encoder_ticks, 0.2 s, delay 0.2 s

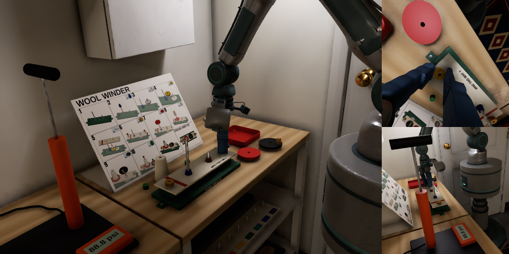R joints -15 32 120 13 30 -31, 466 147 61, -5 11 -99, -56 82 12, 24. Torso joints 150. Base. Camera -129 870 517, 66 -65 -37, -71 -70 -6
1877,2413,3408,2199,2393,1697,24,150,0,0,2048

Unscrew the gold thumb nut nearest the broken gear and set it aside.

1861,2426,3379,2083,2457,1174,9,150,0,0,2048
